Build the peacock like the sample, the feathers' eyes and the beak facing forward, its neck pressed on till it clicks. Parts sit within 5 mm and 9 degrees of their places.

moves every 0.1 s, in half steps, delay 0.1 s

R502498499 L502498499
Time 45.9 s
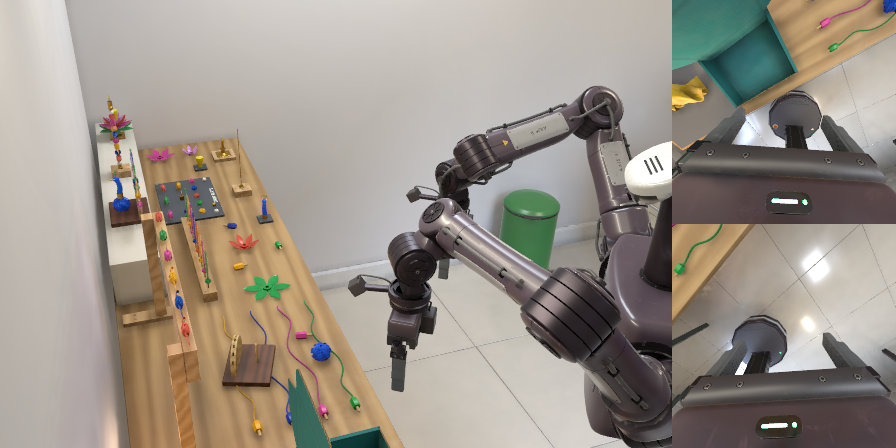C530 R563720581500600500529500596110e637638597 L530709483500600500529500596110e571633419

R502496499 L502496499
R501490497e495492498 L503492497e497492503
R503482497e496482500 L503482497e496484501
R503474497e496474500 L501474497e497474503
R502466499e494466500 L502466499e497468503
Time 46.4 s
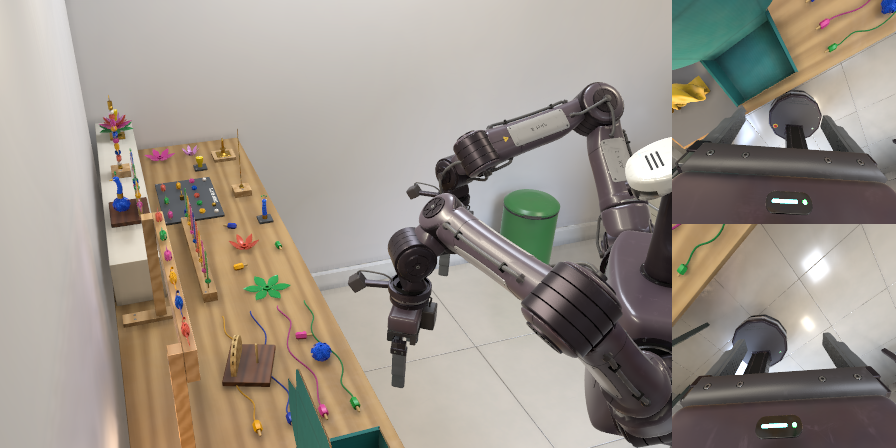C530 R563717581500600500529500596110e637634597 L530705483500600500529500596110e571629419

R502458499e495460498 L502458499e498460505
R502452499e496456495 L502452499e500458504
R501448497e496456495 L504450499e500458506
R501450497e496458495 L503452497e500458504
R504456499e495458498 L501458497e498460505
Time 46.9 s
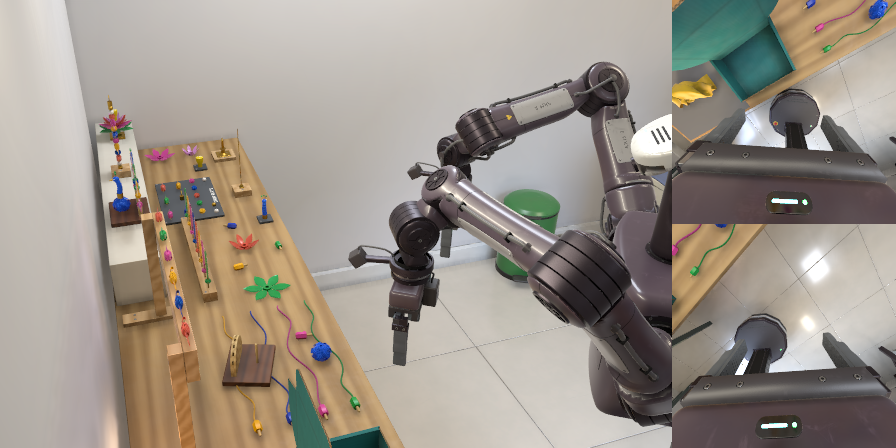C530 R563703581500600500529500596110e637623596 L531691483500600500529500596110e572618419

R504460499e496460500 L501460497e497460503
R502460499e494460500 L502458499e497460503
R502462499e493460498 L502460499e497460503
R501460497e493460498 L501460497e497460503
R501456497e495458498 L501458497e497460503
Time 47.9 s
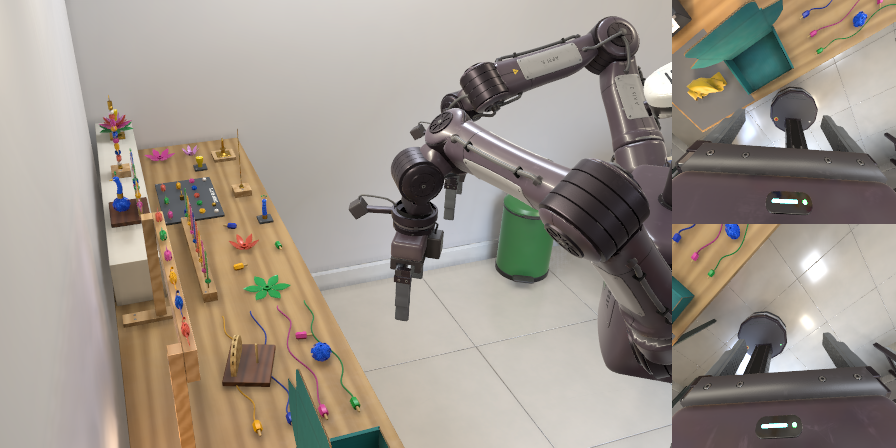C530 R563681581500600500529500596110e637600597 L530670483500600500529500596110e572595419

R501460497e493460498 L504458499e497462503
R501460497e493460498 L503460497e497462503
R504458499e495460498 L501458497e498460505
R504460499e496460500 L501462497e498462505
R504460499e493460498 L504460499e498462505
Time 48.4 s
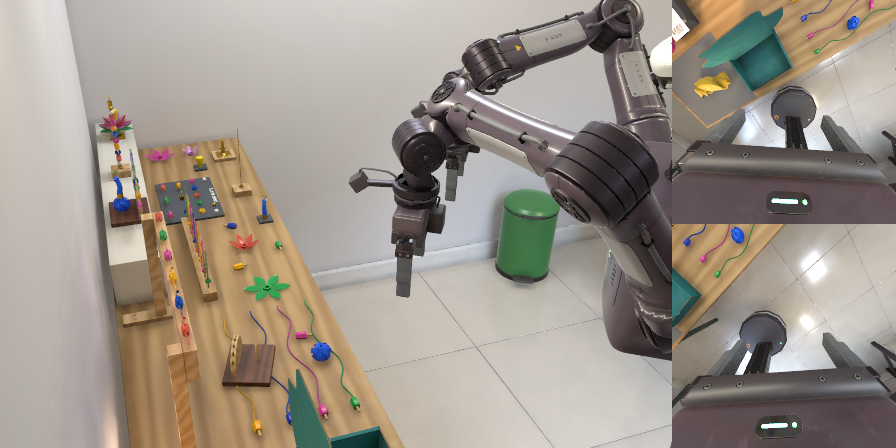C530 R563670581500600500529500596110e637589597 L530659483500600500529500596110e572584419

R501460497e493460498 L504460499e497462503
R501460497e493460498 L502460499e497462503
R501460497e494460500 L501462497e495462504
R504458499e493460498 L501460497e498460505
R504460499e495460498 L503460497e498460505
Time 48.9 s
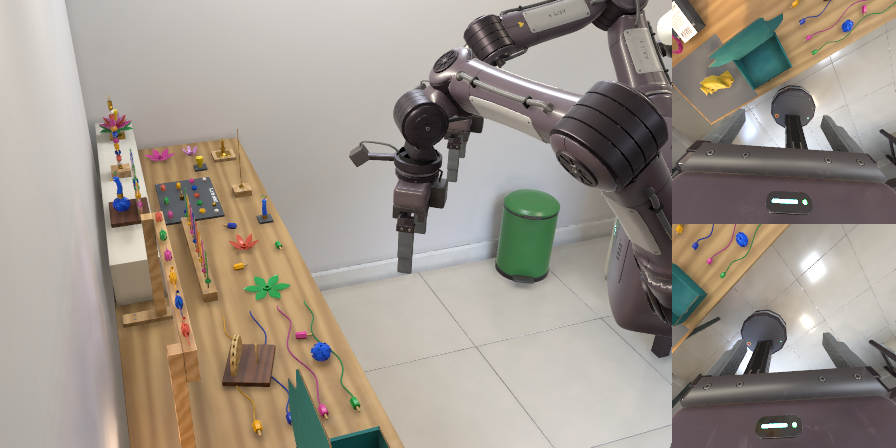C530 R563660581500600500529500596110e637578597 L530648483500600500529500596110e572573419

R504458499e495460498 L504458499e498462505
R501460497e493460498 L504460499e497462503
R501464497e492462501 L503464497e495462504
R503470497e490464502 L501470497e493464503
R503476497e492472501 L501478497e493472503
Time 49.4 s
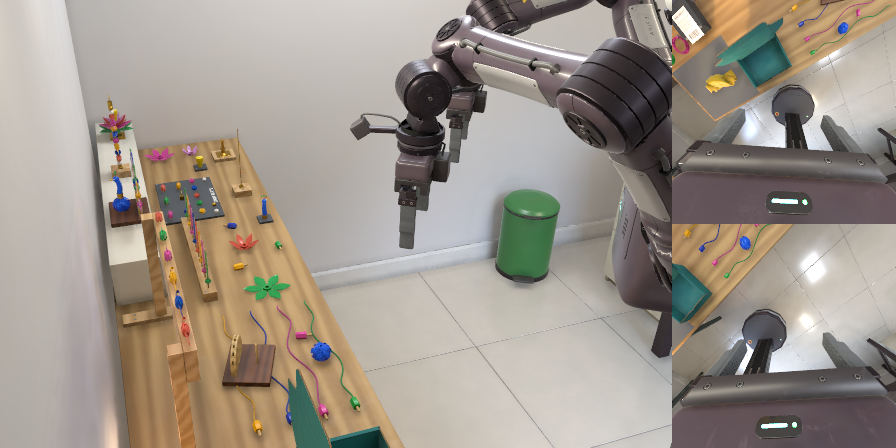C530 R563650581500600500529500596110e637568597 L530638483500600500529500596110e571562419

R502486499e494484500 L504486499e495486504
R502494499 Le498496505
hold
L501498497
hold
R503496497
hold
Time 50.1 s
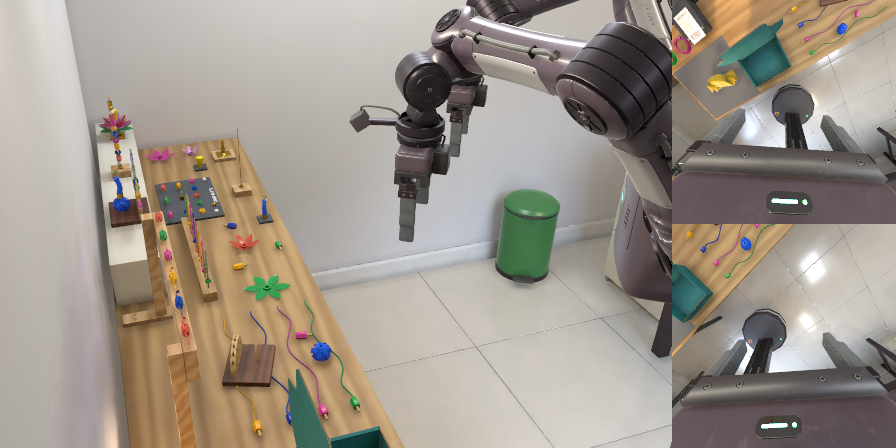C530 R563648581500600500529500596110e637566597 L530637483500600500529500596110e571560419

R504498499
R503498503
R505498507499500503500
R509498512497500503500
R510498515495498504500
R512500519493498505500
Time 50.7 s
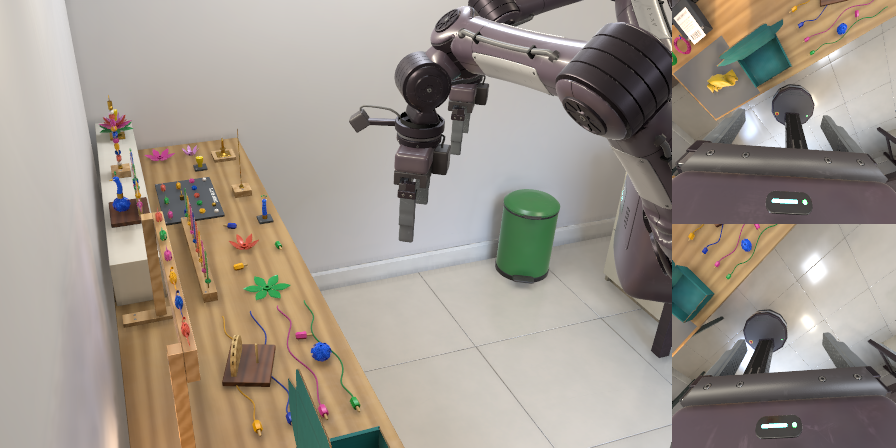C530 R564648584498600498528503596110e640567599 L530637483500600500529500596110e571560419

R514502520494498507500
R515504522494498507500
R517506523492498507500
R519508523490496508500
R521512520488494509500e533544530
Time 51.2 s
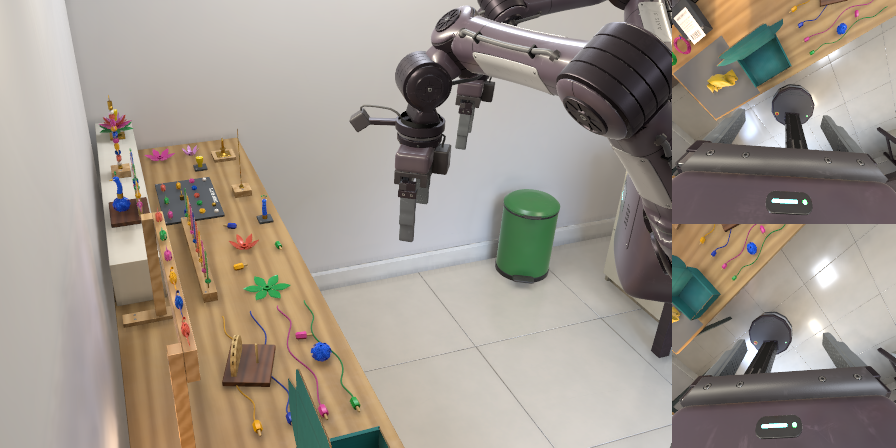C530 R568650590492599489525512596110e650574606 L530637483500600500529500596110e571560419

R520518518488494509500
R520522514487492511500
R520526507485490512500
R518530502485488512500
R514534492484488515500
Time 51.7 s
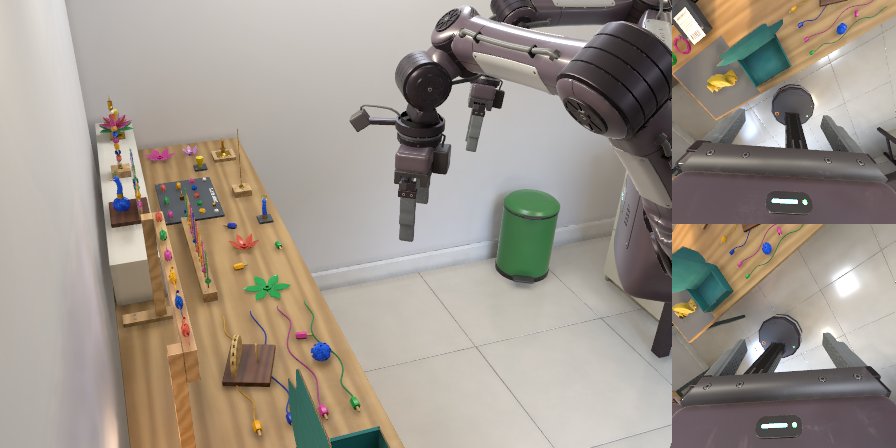C530 R573657594483595475515527595110e660591614 L530637484500600500529500596110e571560419

R511538483482486515500
R507544478484484515500
R503556475484486515500e512584510
R499570470485490512500e507582506
R496578467488492507500e496574506
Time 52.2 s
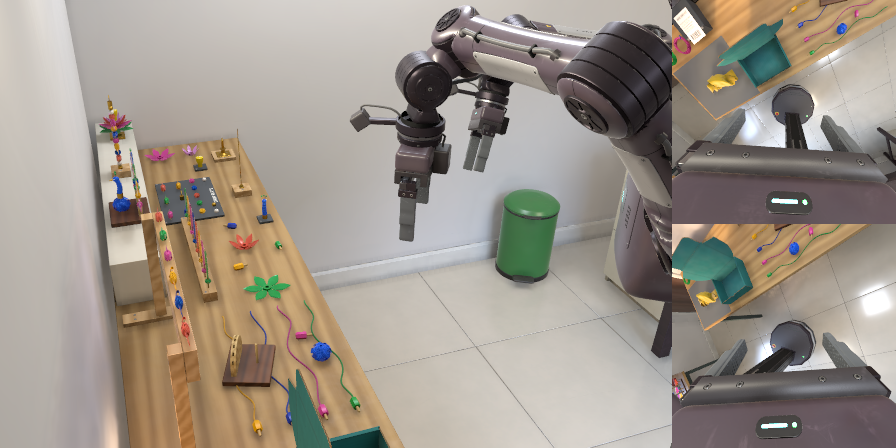C530 R573674588474586456497544590110e665616618 L530637484500600500529500596110e571561419

R496580461489492504500e491568499
R495580448490490502500e482566498
R492578435493488503500e471572496
R488572423495484504500e461572493
R488570413494480502500e451568491
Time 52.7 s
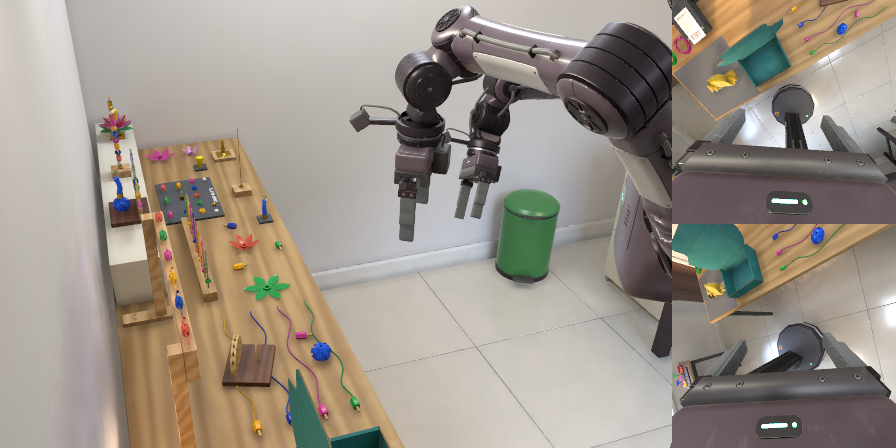C530 R570694574478582447486551585110e660634617 L530637484500600500529500596110e571560419

R487564404497476503500e444562489
R490560397500472504500e439556487
R494554395501470504500e434548485
R500550395504468505500e431540482
R506546397507466506500e428532478
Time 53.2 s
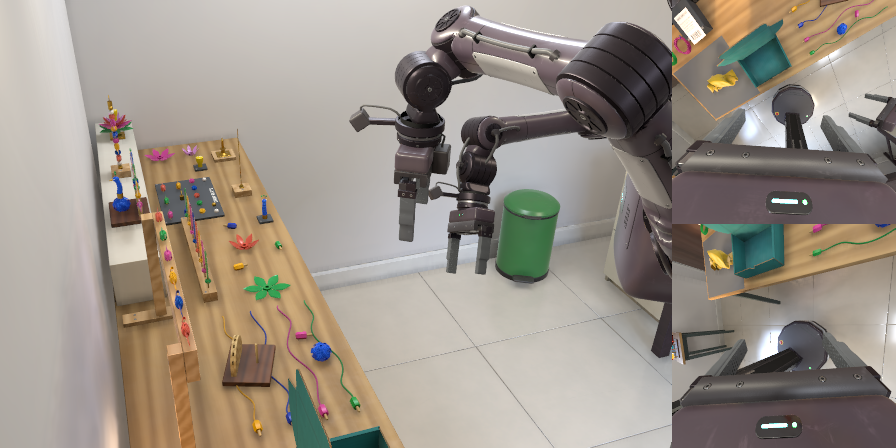C530 R568712544491581443459550577110e643648613 L530637484500600500529500596110e571560419

R510544402509464507500e425526477
R513540411509464507500e424518475
R519538420512464508500e423510472
R523536431516462509500e425502473
R523536444519462510500e427496472
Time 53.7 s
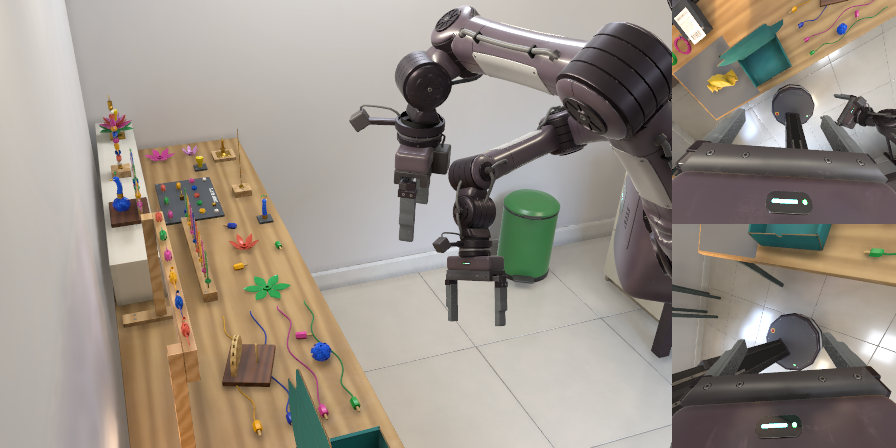C530 R571722523503587451433539564110e623652607 L530637483500600500529500596110e571560419

R524536457519464510500e431492471
R523534470519464510500e435486471
R521534481519466510500e440482472
R518532491521468509500e444480472
R517528500521470511500e451480472
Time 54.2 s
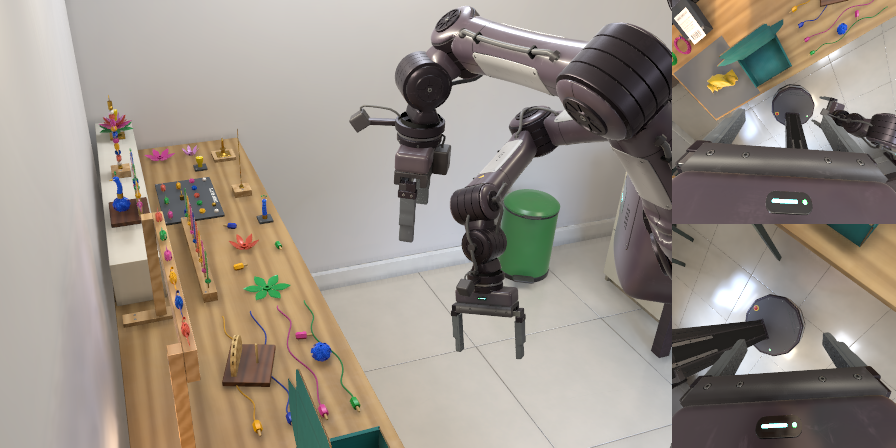C530 R576732516508595470412522543110e606648599 L530637483500600500529500596110e571560419

R513526506521472511500e456478474
R511524511519474510500e460478475
R506520517518476508500e464476478
R503518520518478508500e468480478
R502516521515482507500e473482480
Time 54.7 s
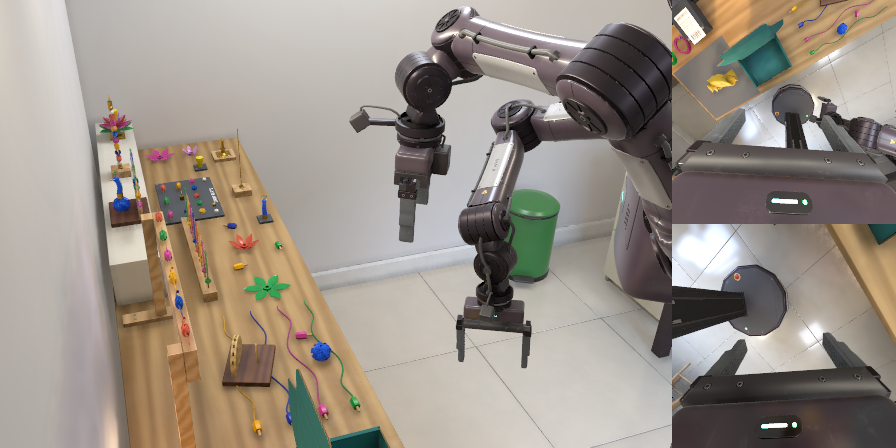C530 R578739519504599489403507523110e596642592 L530637483500600500529500596110e571560419

R501512519513484506500e479482484
R500508517511486506500e482484487
R499506515508490505500e488488490
R500504511507494502500e491494493
R501502508504496500500e493494494
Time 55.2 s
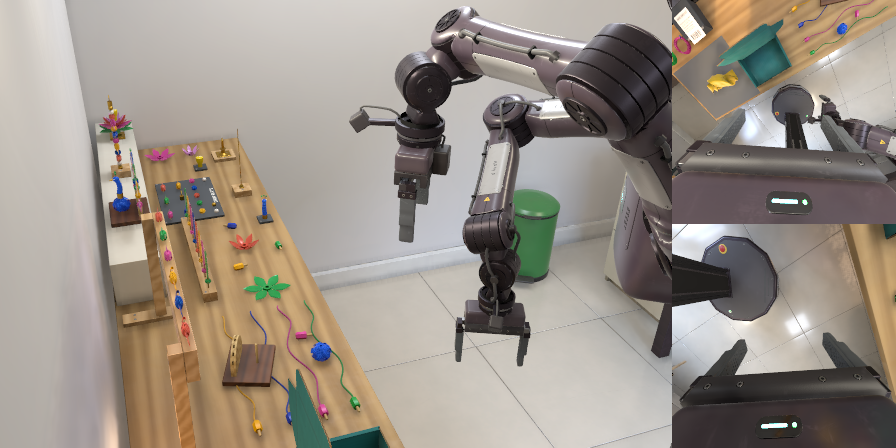C530 R577741524501600499401501512110e591639589 L530637483500600500529500596110e571560419

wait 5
R504498499
hold
R504498499
hold
hold
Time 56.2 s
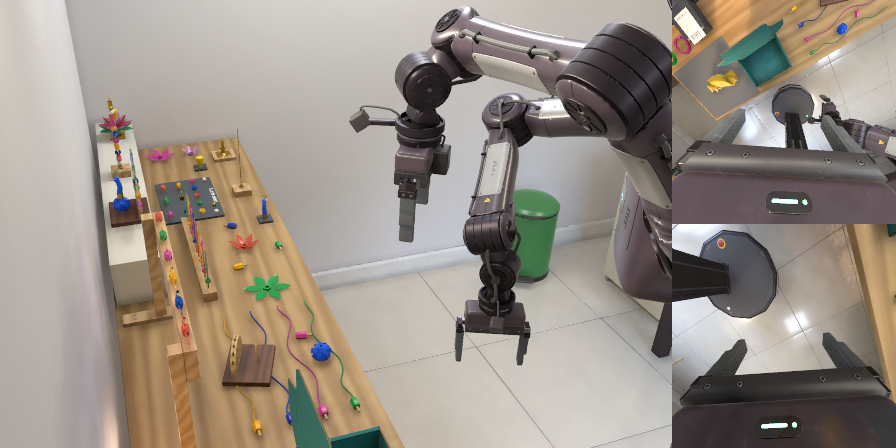C530 R578741524501600500401501511110e591638589 L530637483500600500529500596110e571560419

R503498501
B501498502
B503493507
B505487514
B508481520
B511475526
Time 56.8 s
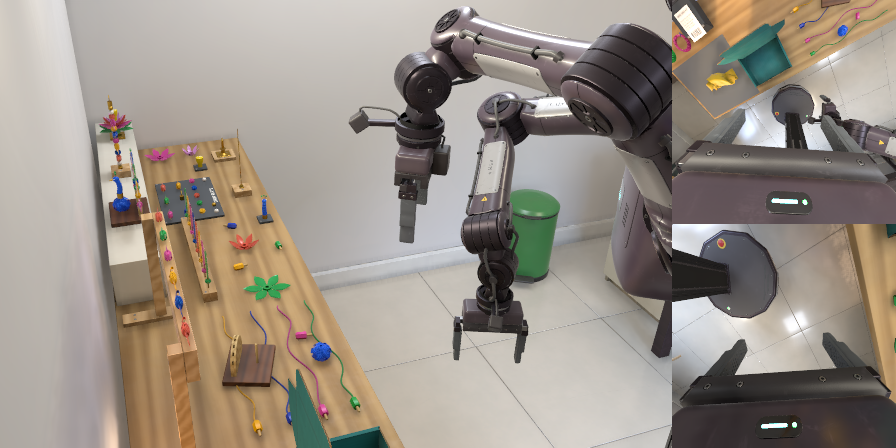C530 R576741526501600500400501507110e587638592 L530637483500600500525500597110e573560421

B514469531
B516464537
B519459543
B521455548
B523451552
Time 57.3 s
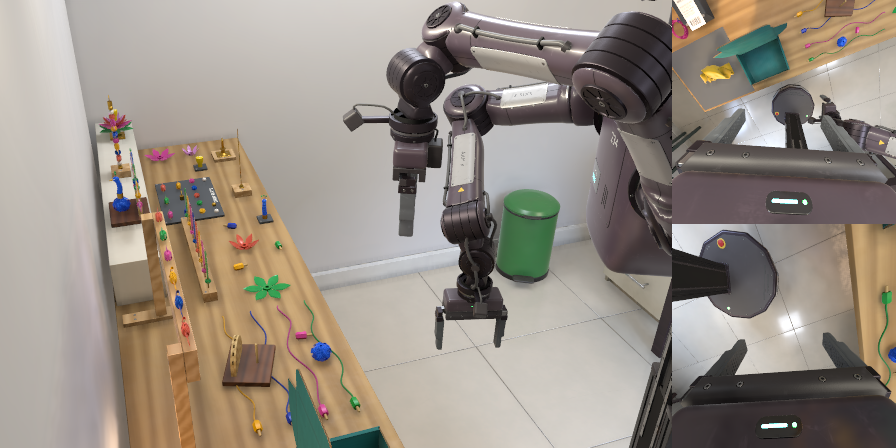C530 R567741538501600500400501492110e567638604 L528637488500600500510500599110e580560433

B525448555
B527444559
B528441562
B529439564
B530439566
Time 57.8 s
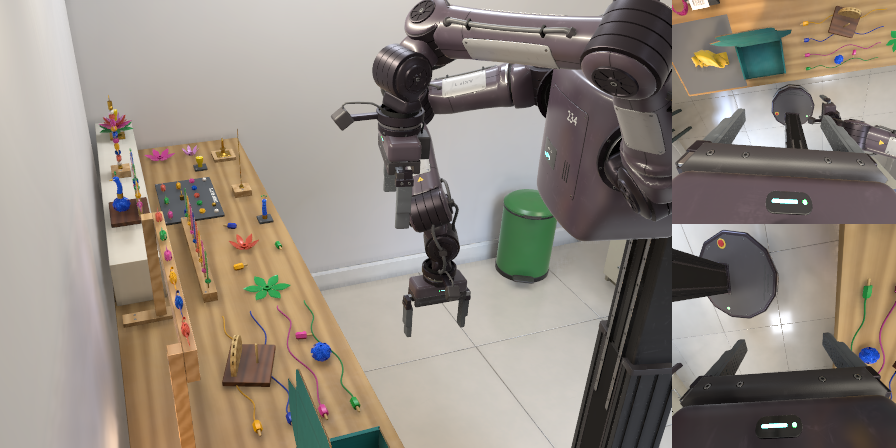C530 R547741553501600500406501467110e535638616 L522637495500600500485500599110e586560453

B531437567
B531436568
B531436568
B531437567
B530438566
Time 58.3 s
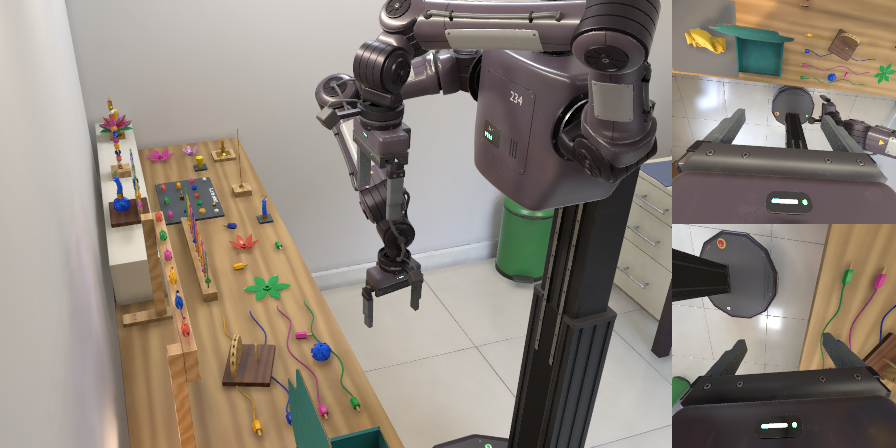C530 R527741562501600500416501446110e497638620 L516637500500600500462500593110e588560475

B529440564
B528443561
B526446558
B524448555
B522452551
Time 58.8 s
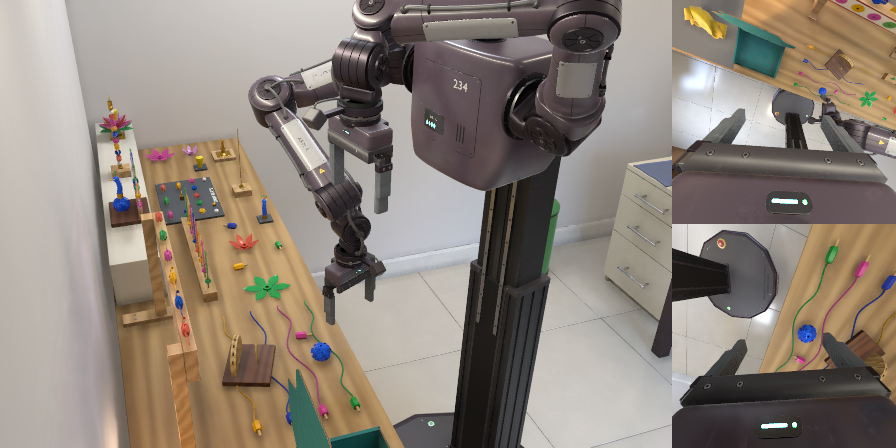C530 R505741566501600500431501428110e462638615 L508637503500600500442500581110e585560496

B520456546
B518461541
B516466536
B513471530
B510477524
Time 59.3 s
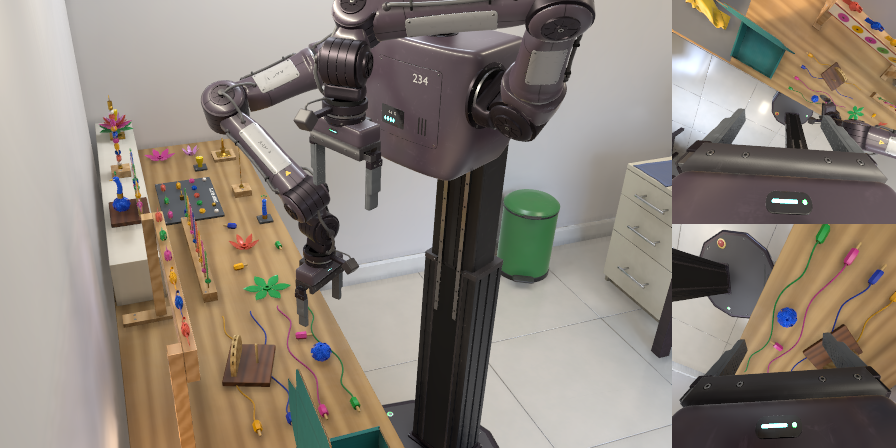C530 R490741565501600500442501418110e441638608 L503637504500600500430500572110e580560508

B507483518
B505489512
B502494506
hold
hold
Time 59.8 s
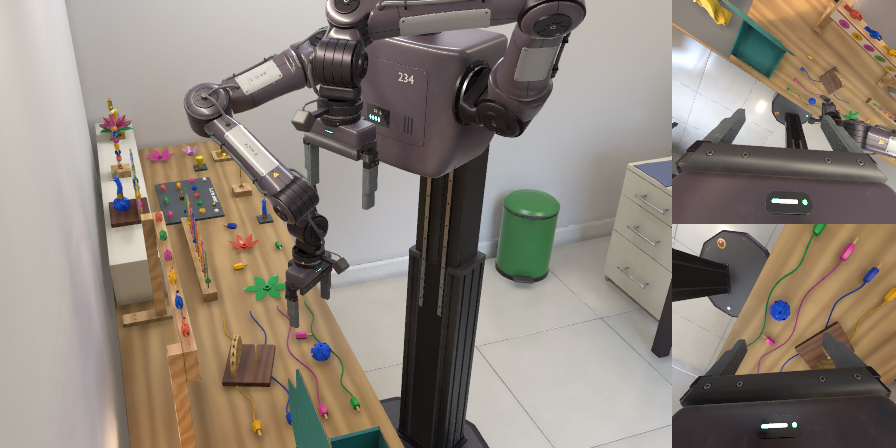C530 R487741565501600500446501416110e435638606 L502637504500600500427500569110e579560511

hold
hold
hold
hold
hold
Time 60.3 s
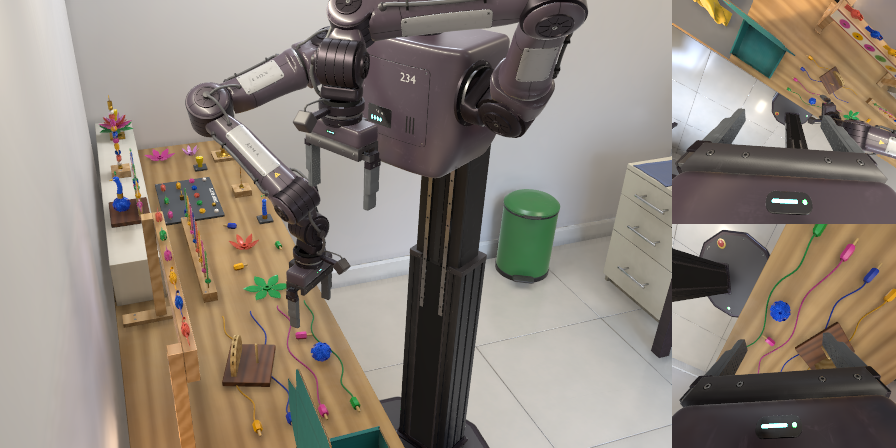C530 R487741565501600501446501416110e435638606 L502637504500600500427500569110e579560511

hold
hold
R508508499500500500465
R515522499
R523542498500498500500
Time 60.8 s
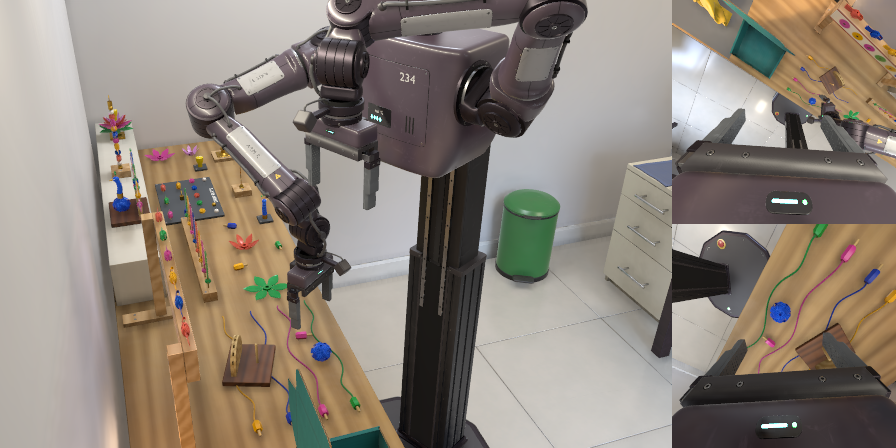C530 R489744564501600501446501416110e437640604 L503637504500600500427500569110e579560511

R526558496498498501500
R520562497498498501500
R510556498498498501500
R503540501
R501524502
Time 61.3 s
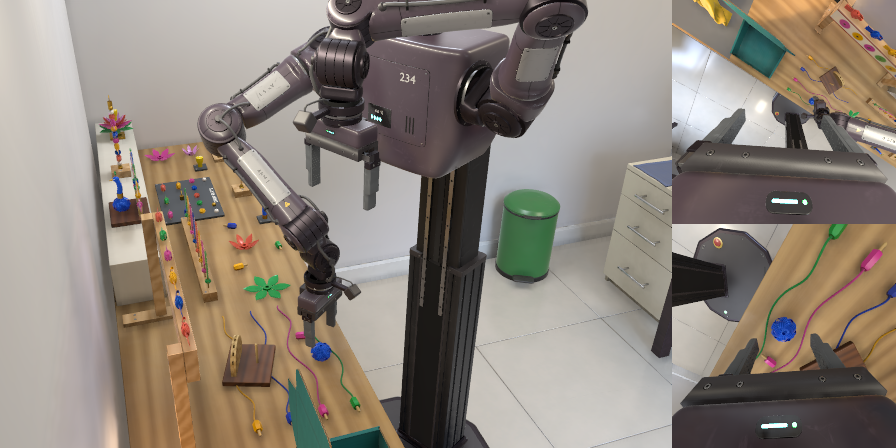C530 R493759563500600500447500415075e442649602 L503637504500600500427500569110e579560511

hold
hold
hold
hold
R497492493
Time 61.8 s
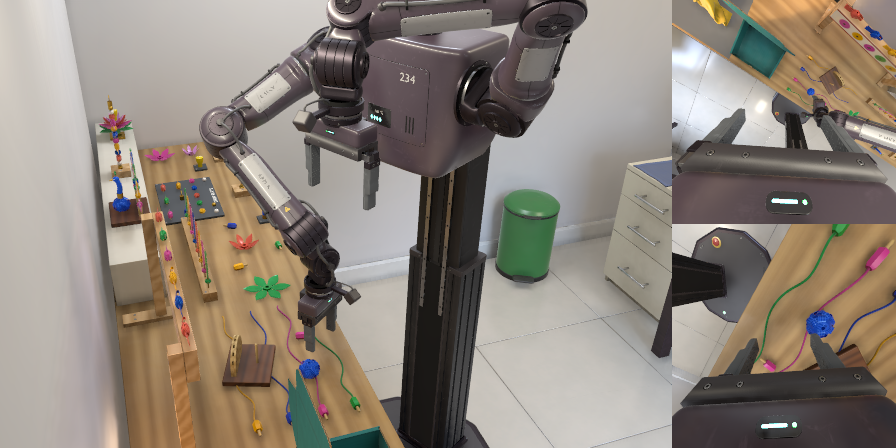C530 R493760563500600500447500415075e442650602 L503637504500600500427500569110e579560511

R492484479e502484484
R483474461
R480470452
R484492459501500502500
R491518476
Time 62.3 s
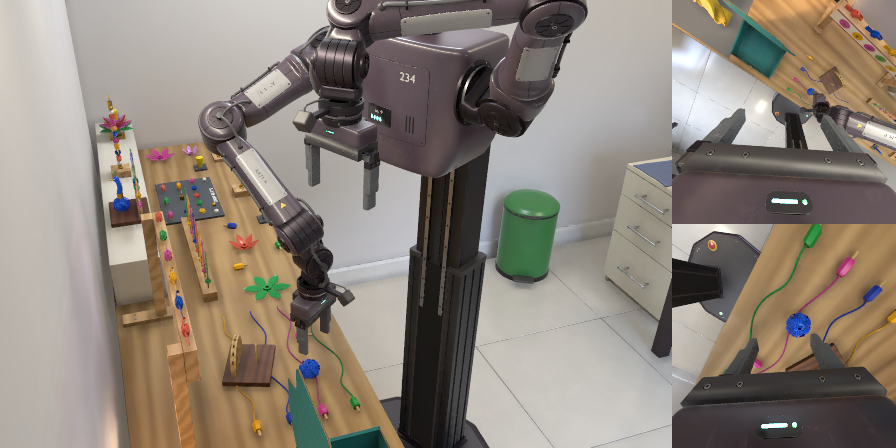C530 R488756553500600500447500415075e443646597 L503637504500600500427500569110e579560511

R496526491
R498520501
R501510504
hold
R501500502
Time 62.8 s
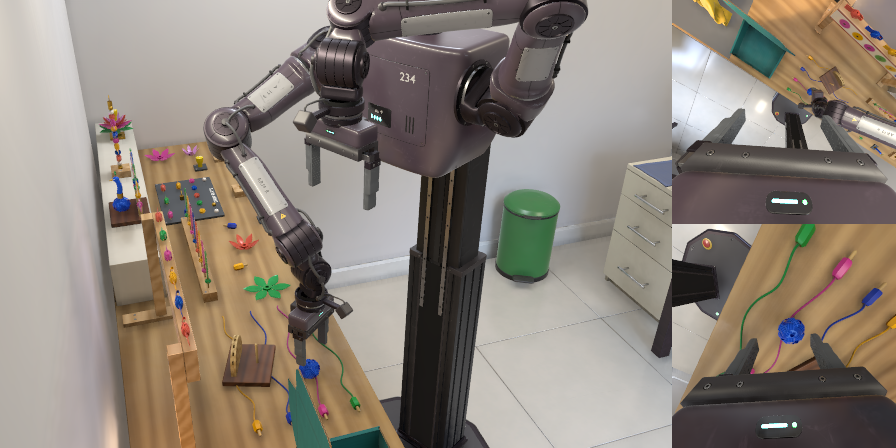C530 R488760552499600500447500415075e445648596 L503637504500600500427500569110e579560511

hold
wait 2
R496504495
R491512488
R493522488
R497530493
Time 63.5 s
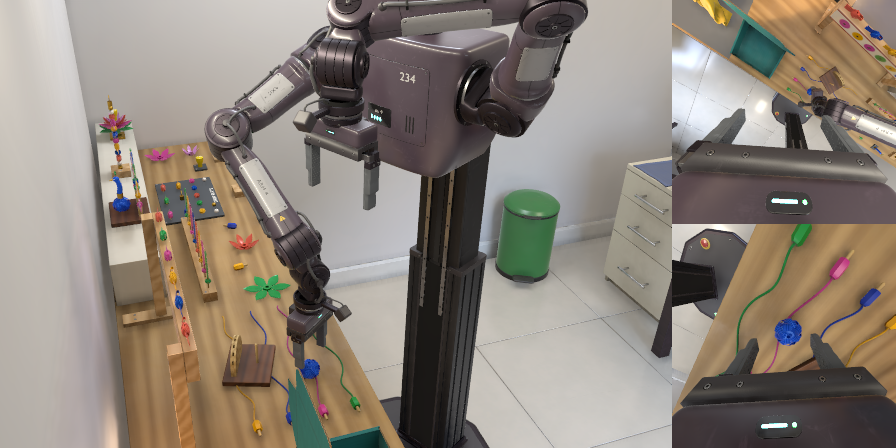C530 R487762550499600500447500415075e447650595 L503637504500600500427500569110e579560511

R499536498
R500538500
R501532502
R499522503
R501510502
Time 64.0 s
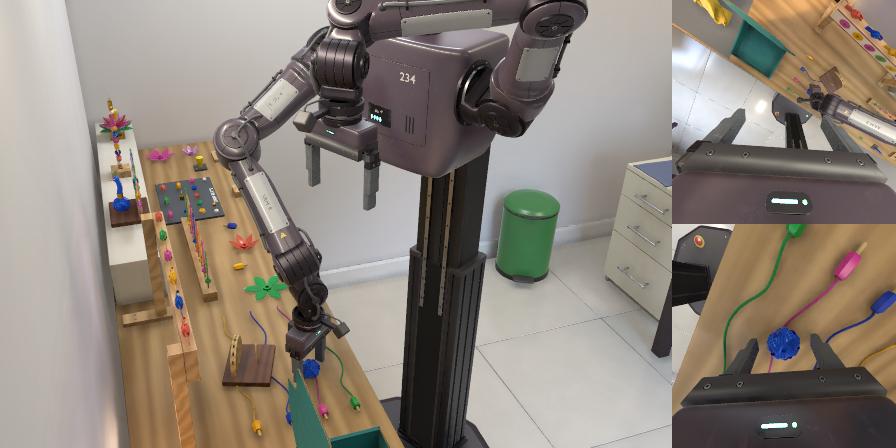C530 R486772549500600500447500415075e451655594 L503637504500600500427500569110e579560511

hold
hold
R499498503500500500466
hold
hold
hold
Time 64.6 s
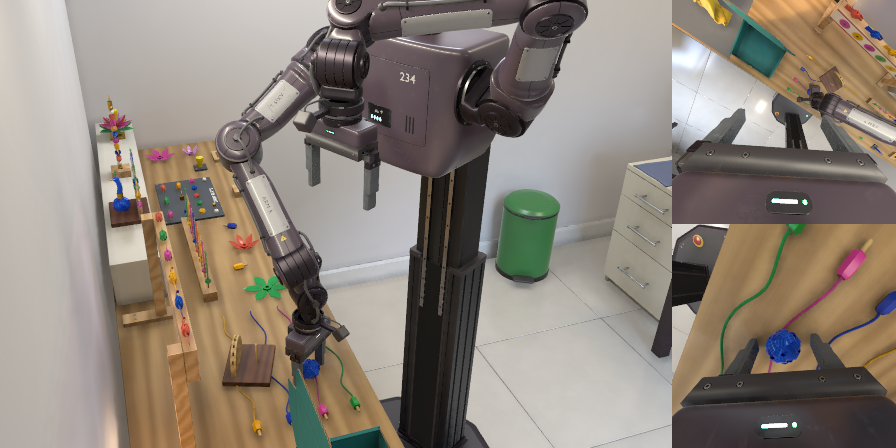C530 R486772549500600500447500415075e451655594 L503637504500600500427500569110e579560511

hold
hold
hold
hold
R501500502500500500493
R501500502500500500504
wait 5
R501488502
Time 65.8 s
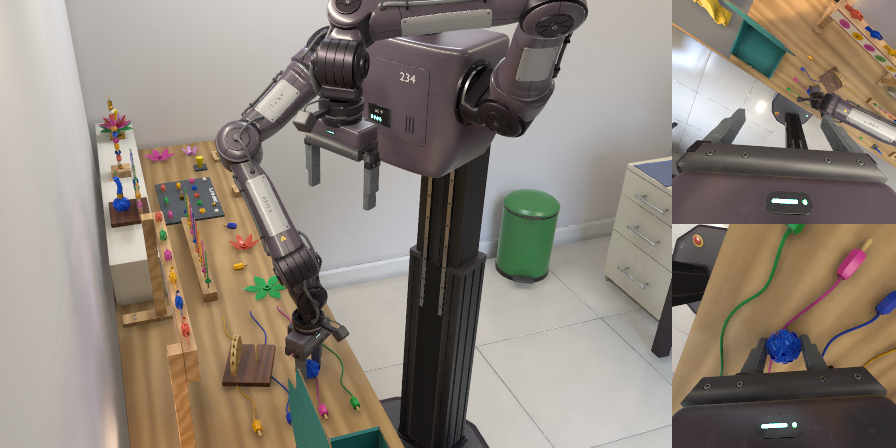C530 R486772549499600500447500415047e451655594 L503637504500600500427500569110e579560511

R501476502500498500500
R495458504500494500500e480470499
R490444506500490500500e473460502
R475440507500482500500e467454508
R463440510500474500500
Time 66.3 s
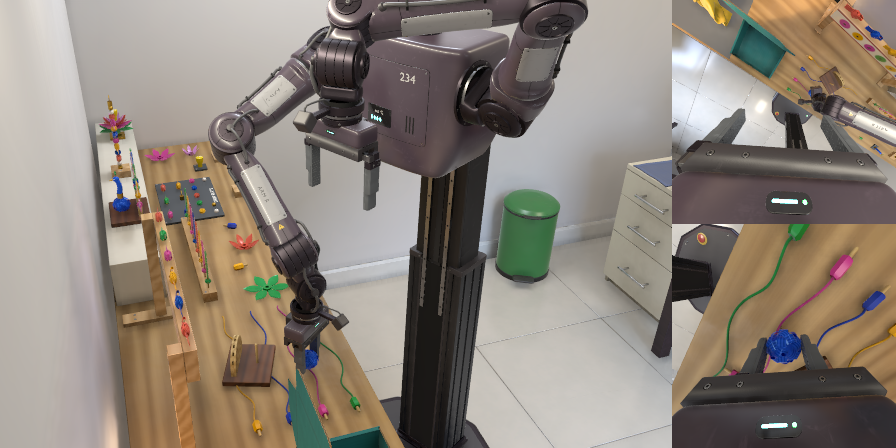C530 R483761550499600500454500411047e445647596 L503637504500600500427500569110e579560511

R450444515500468500500
R444450517500466500500
R438458517500466500500
R434466519500468500500
R436480518500470500500
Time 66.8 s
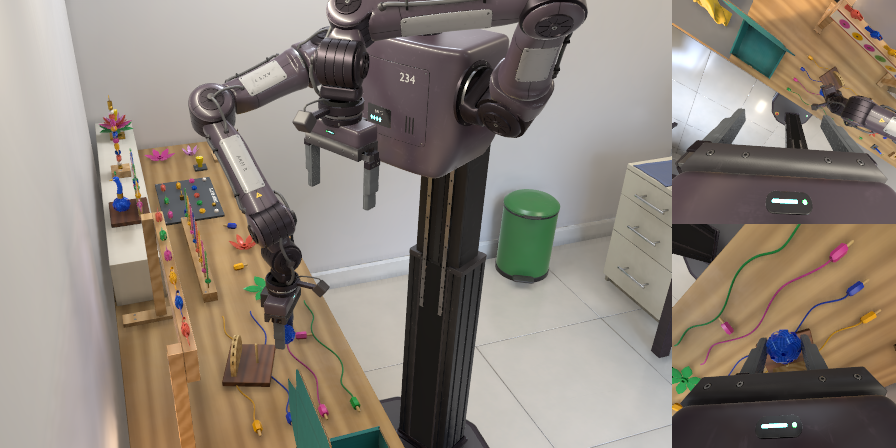C530 R469749553500600500481500402047e435634604 L503637504500600500427500569110e579560511

R442494516502474499500
R455512511500484500500e495492508
R473526508
R489526504
R499518503e504522500
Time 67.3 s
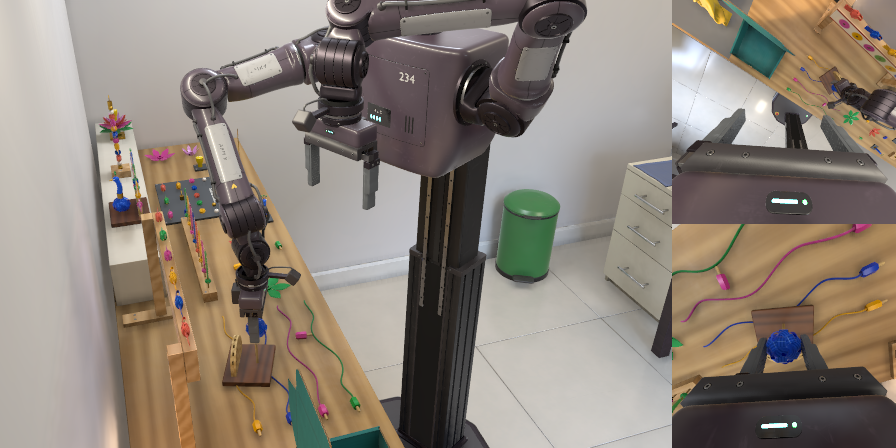C530 R457752556500600500497500400047e433632607 L502637504500600500427500569110e579560511

R503508501500500500500
hold
hold
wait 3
R501500502
R501504502
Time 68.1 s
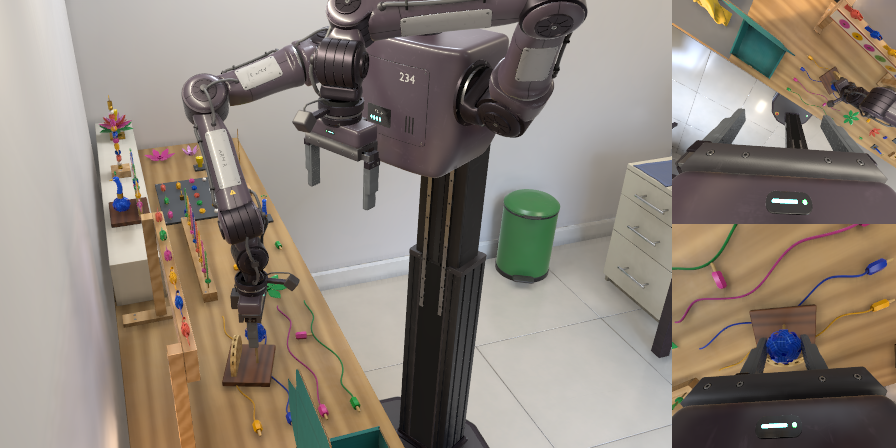C530 R457753556500600500497500400047e433634607 L503637504500600500427500569110e579560511

R503508501
R503508501
R503508501
R501510502
R501510502
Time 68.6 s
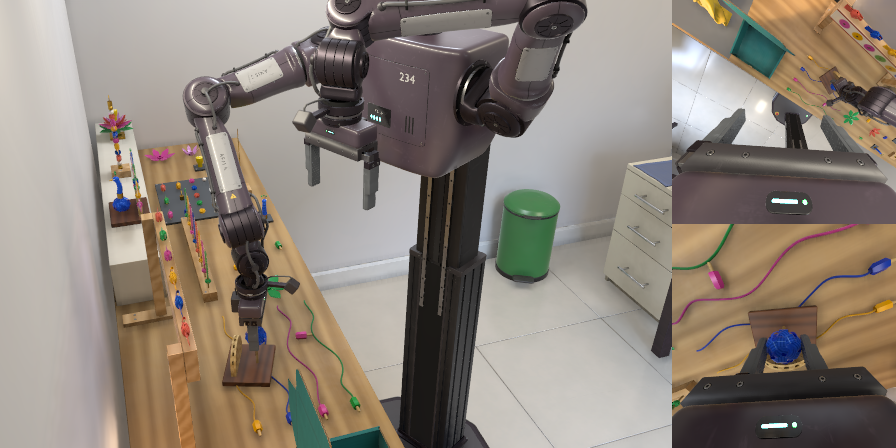C530 R457756556500600500497500400047e434636607 L503637504500600500427500569110e579560511

R501510502
R503510501
R501508502
R501508502
R501510502
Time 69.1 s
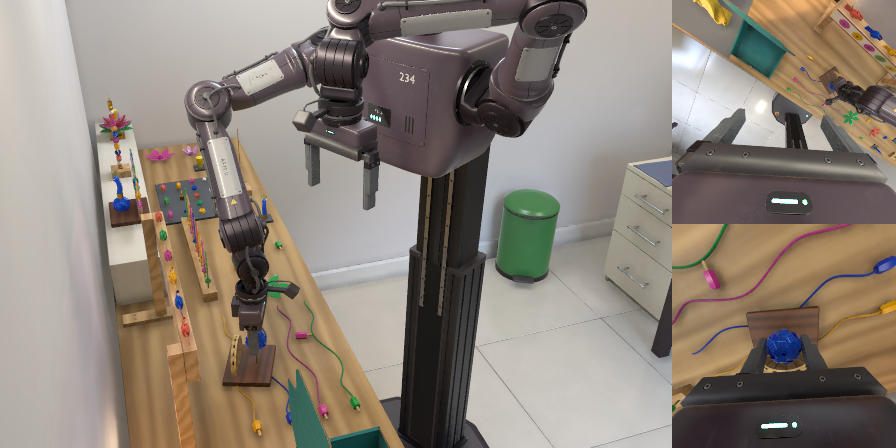C530 R457759556500600500497500400047e435638606 L503637504500600500427500569110e579560511

R503508501
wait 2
R501498502
hold
R501502502
R501508502
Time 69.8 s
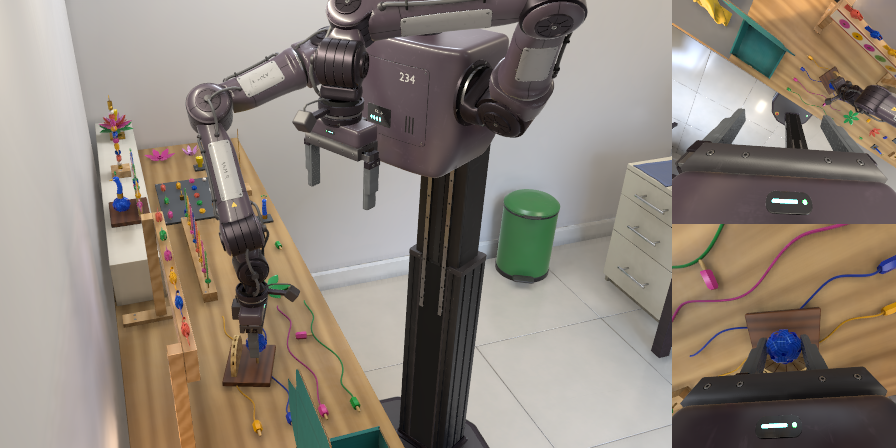C530 R457760556500600500497500400047e435639606 L503637504500600500427500569110e579560511

R501514502e505520502
R501520502e508528503
R501524502e509526501
R503524501e510520494
R503520501
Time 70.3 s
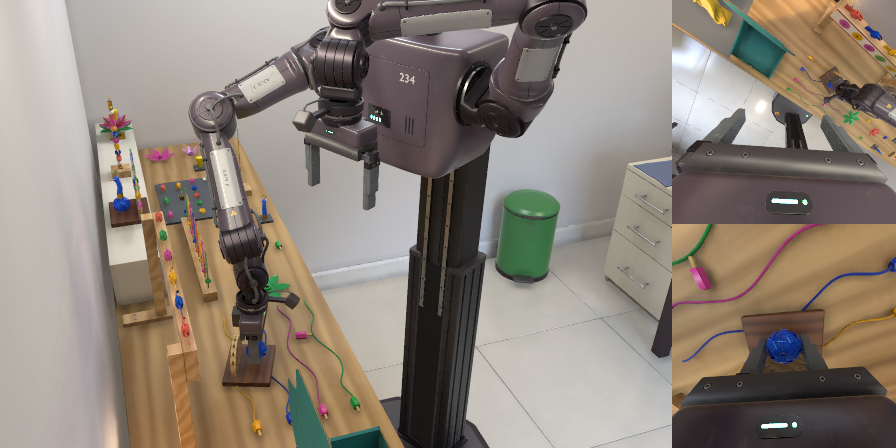C530 R457767556500600500497500400047e437644606 L502637504500600500427500569110e579561512

R501516502
R501510502500500500511
R503504501
hold
R501498502
